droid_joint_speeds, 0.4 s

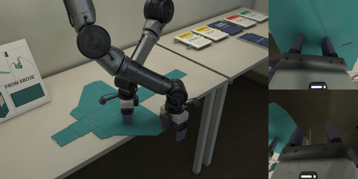R joints 20 4 -61 52 20 -59 -37, 373 -41 60, 3 0 -100, 100 -7 3, 70. L joints 6 -4 -80 50 6 -55 -54, 146 -65 15, 0 0 -100, -77 64 0, 58. Torso joints 660. Base. Camera 849 -696 781, -60 57 -56, 69 72 0

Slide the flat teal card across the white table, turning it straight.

[0.00, -0.01, 0.00, -0.01, 0.00, 0.00, 0.00, 0.26, 0.02, -0.01, -0.01, -0.02, 0.03, 0.01, -0.06, 0.38, 0.000, 0.000, 0.000, 0.000]
